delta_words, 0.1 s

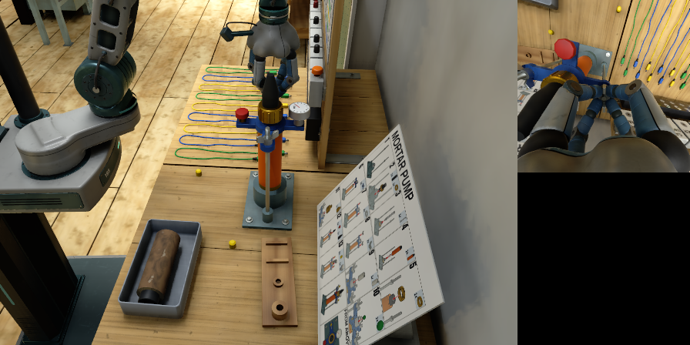R 25 508 852, 0 100 0, 60 0 80, 13, tips 0 -16 157, 16 0 157, 0 17 157, -16 0 157. Base. Camera 794, -1 67 74, 100 1 0

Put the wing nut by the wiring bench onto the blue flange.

R down 12 close 13t500513493i480500489m500480489r519500489 B500500500
